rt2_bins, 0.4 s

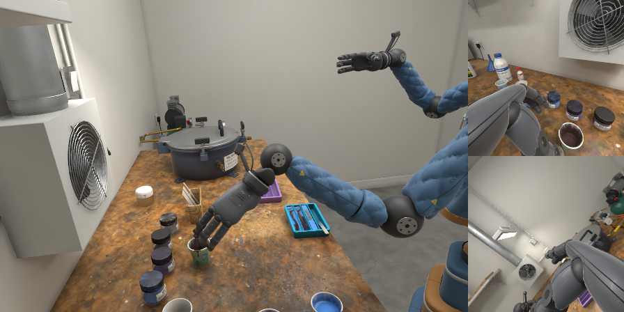R 450 -76 450, -16 99 -2, 99 16 -2, 96, tips 17 -13 122, 29 106 124, 6 107 125, -18 107 121. L 549 606 129, 53 2 -85, 6 -100 1, 70, tips 17 -3 123, 27 -90 125, 6 -90 125, -16 -90 121. Camera 117 1024 529, 60 -72 -35, -78 -62 -7

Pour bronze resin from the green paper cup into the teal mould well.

0 128 128 128 128 128 128 0 128 128 128 128 128 128 128 128 128 128 128 128 123 128 138 128 128 128 69 128 128 128 128 128 128 128 128 128 128 128 128
